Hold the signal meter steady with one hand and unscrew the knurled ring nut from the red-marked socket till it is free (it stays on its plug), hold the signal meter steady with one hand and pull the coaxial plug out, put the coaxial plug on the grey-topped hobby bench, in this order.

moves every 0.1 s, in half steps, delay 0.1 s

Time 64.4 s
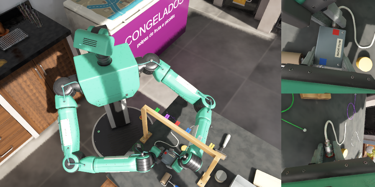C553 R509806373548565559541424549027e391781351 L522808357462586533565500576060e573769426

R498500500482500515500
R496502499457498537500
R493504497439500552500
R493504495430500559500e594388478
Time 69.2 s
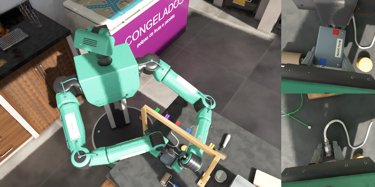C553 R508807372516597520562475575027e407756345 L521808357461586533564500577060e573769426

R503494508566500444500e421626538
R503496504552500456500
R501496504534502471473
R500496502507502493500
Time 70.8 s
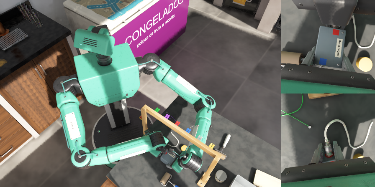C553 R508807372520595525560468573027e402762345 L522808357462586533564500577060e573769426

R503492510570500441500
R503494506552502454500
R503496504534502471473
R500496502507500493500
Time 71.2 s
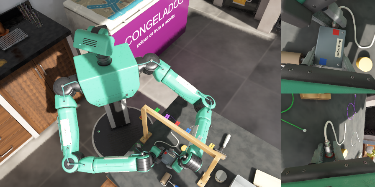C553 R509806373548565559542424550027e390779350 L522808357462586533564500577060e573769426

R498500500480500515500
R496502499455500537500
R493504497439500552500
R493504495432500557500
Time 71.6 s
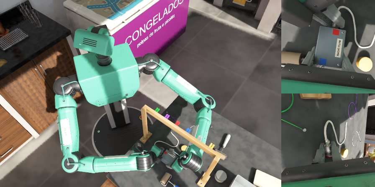C553 R509806373538580546552441562017e397766345 L522808357461586533565500576060e573769426

R493502493433500554500
R493500495446500545500
R495498497466500527510
R496498499494500503500e511500504
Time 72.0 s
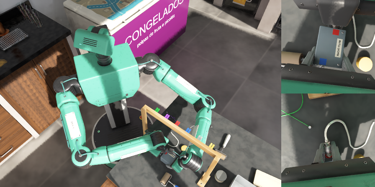C553 R508807372504600505564494576017e416748346 L522808357461586533565500576060e573769426

R498496502522498483500e463538493
R501498506545498463500
R503498510563500448500
R503496510570500441500
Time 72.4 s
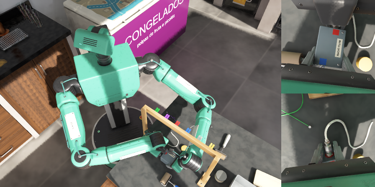C553 R508807372520595525560468573027e402762345 L522808357462586533564500576060e573769426

R503492510568500441500
R503492506554500454500
R501496504534502471473
R500498502507502493500
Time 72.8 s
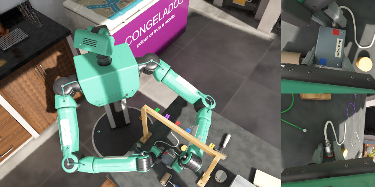C553 R509805373548565559541424550027e390779350 L522808357462586533564500576060e573769426

R496500501482500515500
R494502501457498537500
R492504499439500552500
R490504498430500557500
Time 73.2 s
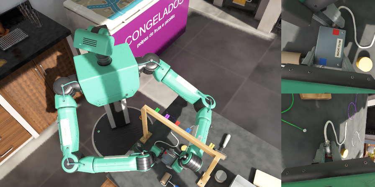C553 R509806373538580547551440561017e397767346 L522808357461586533565500576060e573769426

R490502498432500557500
R490500498446500545500
R491498497464500530500
R494496499482500515500
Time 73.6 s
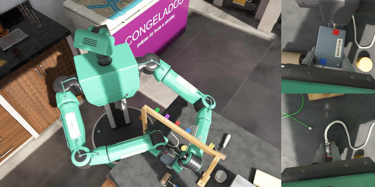C553 R507807372504600505564494577017e415748346 L522808357461586533564500577060e573769426

hold
R498498500
hold
R498498500500500500511
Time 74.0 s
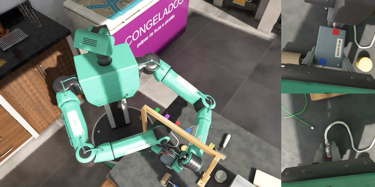C553 R507807372500600500564500577017e417747346 L522808357461586533564500577060e573769426

hold
hold
hold
hold
R497498505505500495500
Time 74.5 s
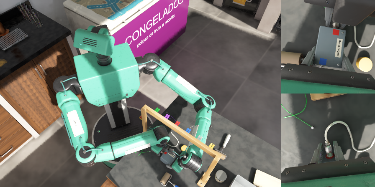C553 R507807372500600500564500577028e417747346 L522808357461586533564500577060e573769426

R495498507512500488500
R491498509521500481500
R490496512529500475500
R490496512532500473500
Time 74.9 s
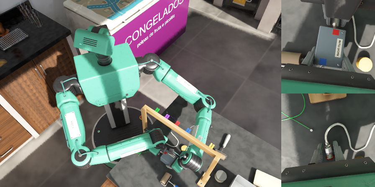C553 R506807373510599512563484576028e411751345 L522808357461586533564500577060e573769426

R490494512531500475500
R491494509523500480500
R495496507516500485472
R497498505509500493500
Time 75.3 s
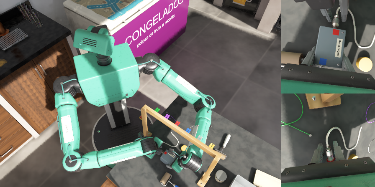C553 R504806375527591532558458569025e397761344 L522808357461586533564500577060e573769426

hold
hold
hold
hold
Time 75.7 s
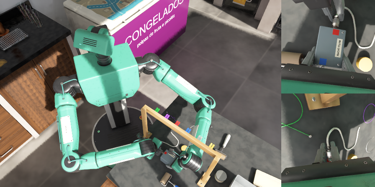C553 R504806376528590534558456569013e396762344 L522808357461586533564500576060e573769426

hold
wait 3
R497498505
R491498507
R484498515
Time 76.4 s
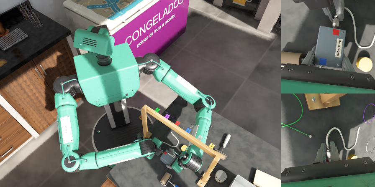C553 R504806376528590533558457569013e396762344 L522808357461586533565500576060e573769426

R478498517
R478498517
R482498515
hold
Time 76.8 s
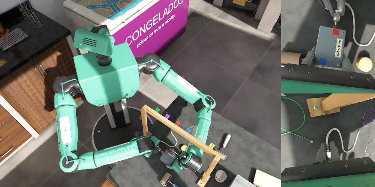C553 R500806379528590533558456569013e393763343 L522808357461586533564500577060e573769426

R494500503
hold
hold
R497500494496500503500
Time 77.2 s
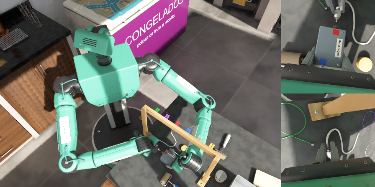C553 R499806380528590534558456569013e393763343 L522808357461586533564500577060e573769426

R494502489491500507500
R491506481484500515500
R490510475477500520500
R490512473473500520500
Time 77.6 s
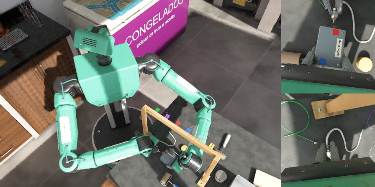C553 R498807376520595525561467572013e397758343 L522808357461586533564500577060e573769426

R488512475475500520500
R491512481482500515500
R494512489487500510500
R495510495493500507500
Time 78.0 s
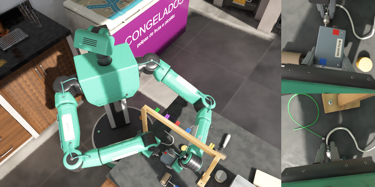C553 R497810371508599510564487576013e402753343 L522808357461586533564500577060e573769426

R496506499496500503500
R498504500498500500500
hold
hold
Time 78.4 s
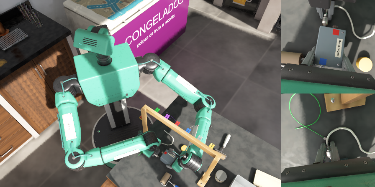C553 R497811371506600507564491576013e403752343 L522808357461586533564500577060e573769426

R498504500500500500517 L498500500498500498524
hold
hold
hold
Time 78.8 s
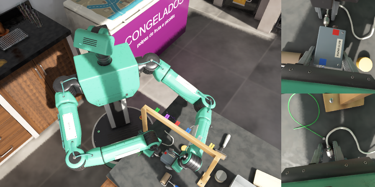C553 R497811372505600507564491577029e404752343 L522808357462587532564500577084e573769426

R493502495500500500503 L496496499498500502506
R493494495 L498492498493500505500
R493482495502500498506 L498486500487500510510
R491462497503500495500e483496494 L498478502478500517500
